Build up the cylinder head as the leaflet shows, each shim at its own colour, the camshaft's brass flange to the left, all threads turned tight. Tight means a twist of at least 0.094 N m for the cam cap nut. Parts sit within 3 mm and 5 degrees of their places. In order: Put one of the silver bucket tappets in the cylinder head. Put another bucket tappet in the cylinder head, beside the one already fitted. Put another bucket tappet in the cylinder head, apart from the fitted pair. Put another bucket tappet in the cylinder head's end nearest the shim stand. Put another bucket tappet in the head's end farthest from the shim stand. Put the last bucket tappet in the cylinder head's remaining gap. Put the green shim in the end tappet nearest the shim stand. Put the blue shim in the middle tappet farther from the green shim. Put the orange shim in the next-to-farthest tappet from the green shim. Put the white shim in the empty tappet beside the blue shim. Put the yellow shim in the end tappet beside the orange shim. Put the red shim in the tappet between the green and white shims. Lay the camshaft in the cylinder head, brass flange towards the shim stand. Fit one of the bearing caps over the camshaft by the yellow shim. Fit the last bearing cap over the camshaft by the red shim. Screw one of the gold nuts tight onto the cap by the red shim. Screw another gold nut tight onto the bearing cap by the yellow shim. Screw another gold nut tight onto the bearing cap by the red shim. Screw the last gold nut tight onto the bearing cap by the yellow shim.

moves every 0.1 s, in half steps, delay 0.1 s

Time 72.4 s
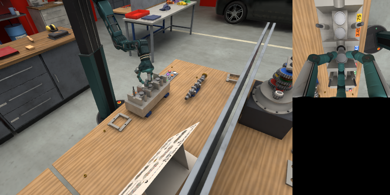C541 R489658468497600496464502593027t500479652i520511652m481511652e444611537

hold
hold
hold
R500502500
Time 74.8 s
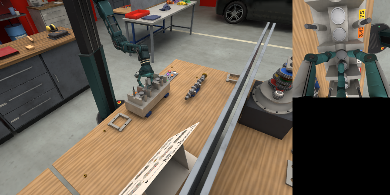C541 R489663468497600495468504595039t500472651i524514652m476514652e444611538

Rt500494501
R500496498t500495502
R500490498t500495502
R500484498
R500472500500500500500
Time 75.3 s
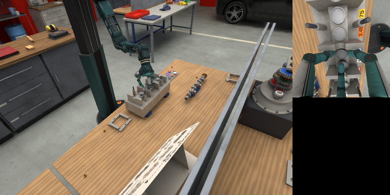C541 R490661468497600495468504595042t500469653i524514652m475514652e444611538

R503460504500496500500
R513454522500492500500t500501500
R528454545502488500500t500503499
R543462567502486500500t500503499
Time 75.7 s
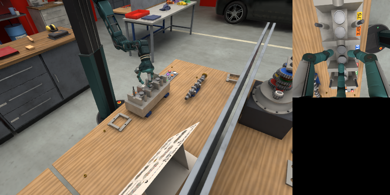C541 R491653471498600495464504593042t500468653i524514652m475514652e445612540

R554474581502484502500
R556484587502482502500t500501500
R558490587504482499500
R557498589504482499500
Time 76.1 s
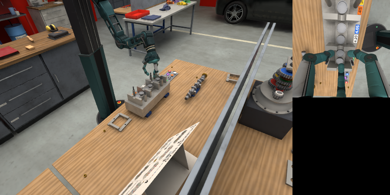C541 R503648488498600495453503588041t500471652i524514652m475514652e448613547

R557502589502482500500
R556510587502482500500
R556520585504482499500
R554536581504482499500
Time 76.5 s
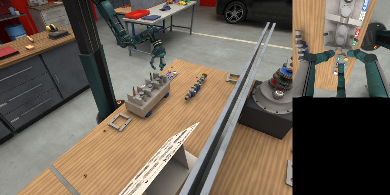C541 R515649508498600497441502581041t500471652i524514652m475514652e452614554

R550550574502482500500
R543566565502482498500
R534580554502482498500
R524592539504482497500
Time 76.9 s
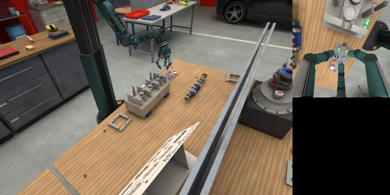C541 R526663524499600498429501571041t500471652i524514652m475514652e453614560

R518598528504482497500
R512594516502484498500
R505584507500486498500
R502566502500490498500
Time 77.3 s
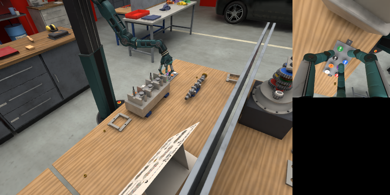C541 R529682529499600500422500562041t500471652i524514652m475514652e454614561

R500548500
R500526500502498498500
hold
R500500498500500500500
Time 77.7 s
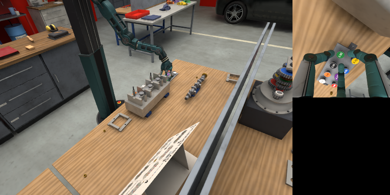C541 R529690529500600500420500559041t500471652i524514652m475514652e455613560

hold
R500500500t500501500i499500500m501500500
R500506500t500505500i496498500m504498500
R500516500
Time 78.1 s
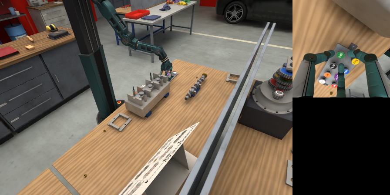C541 R529692529500600500420500560036t500474652i522513652m477513652e456613560

R500516500t500505500i496498500m504498500
R500508500t500505500i496498500m504498500
Rt500505500i496498500m504498500
R500502500t500505500i496498500m504498500
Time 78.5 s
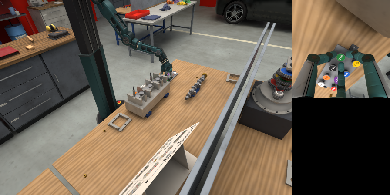C541 R529693529500600500420500560026t500479652i519511652m481511652e457612559

Rt500505500i496498500m504498500
R500500500t500501499i498499499m502499499
Rt500506497i491495496m509495496
Rt500511494i485491491m515491491
Rt500514493i483490490m517490490
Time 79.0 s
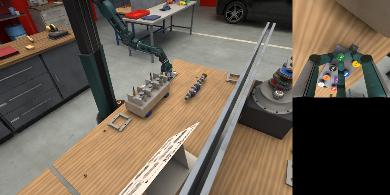C541 R530693529500600500420500560015t500484651i514508651m486508650e457612559

Rt500510496i488493494m512493494
Rt500503499i492495496m508495496
Rt500505498i491495495m509495495
Rt500506497i490494494m510494494
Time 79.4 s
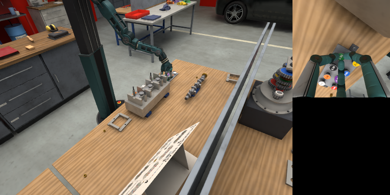C541 R529692529500600500420500560013t500486650i513508650m487508650e457612559

hold
R498496500500504500500t500508496i488493493m512493493
R498482500500508500500
R502464498500516500500
R500456498502526500500
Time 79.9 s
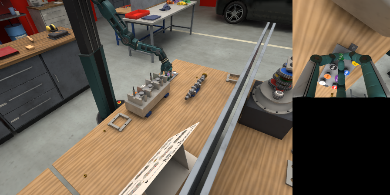C541 R529690529500600500422500563013t500485650i513507650m487508650e455613560

R497450496502532500500
R495446495500534500500
R495446491500536500500
R494446487502538502500
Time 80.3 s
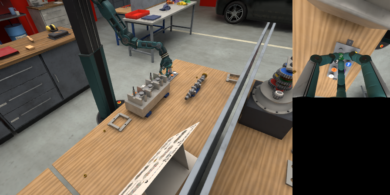C541 R529679528501600500440500580013t500485650i513507650m487508650e455614561

R492446483502538502500
R489448481502538500500
R485452478500536500500
R484454474500536502500
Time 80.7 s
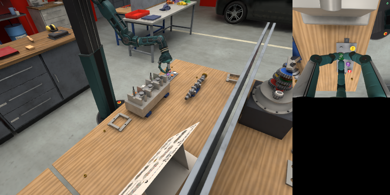C541 R527667524502600502465499594013t500485650i513507650m487508650e457612560

R482458468502538502500
R481462464502538502500
R477468463502536502500
R476468459502536500500
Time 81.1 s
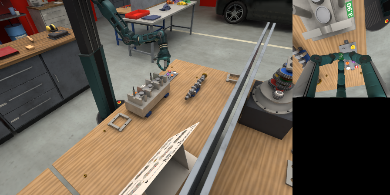C541 R522659517502600502493498600013t500485650i513507650m487508650e459610556

R474474457502538502500
R474478455502538502500
R474480455502536502500
R474484455500536502500
